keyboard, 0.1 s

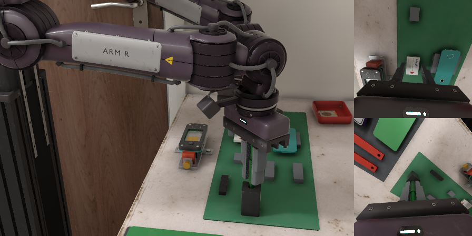R 113 421 664, 0 100 0, -51 0 86, 13. L 131 470 924, 0 100 0, 98 0 -20, 42. Base. Camera 496, -2 42 91, 100 4 0

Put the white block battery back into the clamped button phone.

R> f3 x13 L> x15
